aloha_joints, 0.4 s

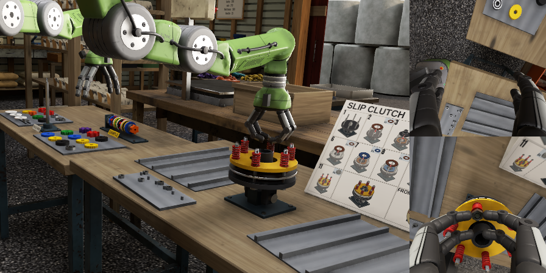R joints 13 22 47 30 138 122 -148, 610 -322 978, 0 0 -100, 5 -100 0, 16, tips 19 -16 131, 18 16 131, -18 15 131, -18 -15 130. L joints 15 38 40 23 136 125 -60, 645 348 1035, 0 0 -100, 100 -3 0, 126, tips 19 74 147, 18 -74 147, -18 -74 146, -18 74 147. Torso joints 818. Base. Camera -482 -799 1250, 83 52 -22, 54 -84 6
[0.262, 0.657, 0.698, 0.394, 2.381, 2.177, -1.053, 1.00, 0.019, 0.074, 0.147, 0.018, -0.074, 0.147, -0.018, -0.074, 0.146, -0.018, 0.074, 0.147, 0.232, 0.382, 0.818, 0.525, 2.405, 2.132, -2.587, 0.13, 0.019, -0.016, 0.131, 0.018, 0.016, 0.131, -0.018, 0.015, 0.131, -0.018, -0.015, 0.130, 0.818, 0.000, 0.000, 0.000]

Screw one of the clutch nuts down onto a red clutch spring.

[0.262, 0.660, 0.701, 0.391, 2.379, 2.181, -1.056, 1.00, 0.018, 0.073, 0.148, 0.018, -0.073, 0.147, -0.018, -0.075, 0.146, -0.018, 0.075, 0.146, 0.213, 0.392, 0.785, 0.566, 2.396, 2.154, -1.947, 0.00, 0.019, -0.004, 0.124, 0.018, -0.003, 0.119, -0.018, -0.003, 0.120, -0.018, 0.003, 0.120, 0.816, 0.000, 0.000, 0.000]
